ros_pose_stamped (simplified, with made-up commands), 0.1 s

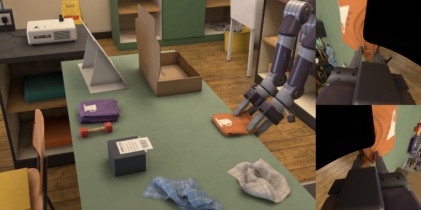R 459 -63 5, 69 0 -72, 72 -1 69, 38. L 459 61 4, 69 0 -73, -73 -1 -69, 38. Base. Camera 1172 1225 815, -23 -85 -47, -96 27 -1
right_pose: {position: {x: 0.4595, y: -0.0632, z: 0.0051}, orientation: {x: 0.658, y: 0.654, z: 0.265, w: 0.264}}
right_gripper: {position: 0.0383}
left_pose: {position: {x: 0.4591, y: 0.0605, z: 0.0042}, orientation: {x: -0.660, y: 0.655, z: -0.260, w: 0.261}}
left_gripper: {position: 0.0377}
base: {forward: 0.0000, left: 0.0000, turn_left: 0.000}

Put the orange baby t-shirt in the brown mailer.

right_pose: {position: {x: 0.4582, y: -0.0632, z: 0.0054}, orientation: {x: 0.660, y: 0.656, z: 0.258, w: 0.257}}
right_gripper: {position: 0.0283}
left_pose: {position: {x: 0.4569, y: 0.0609, z: 0.0045}, orientation: {x: -0.662, y: 0.658, z: -0.253, w: 0.254}}
left_gripper: {position: 0.0277}
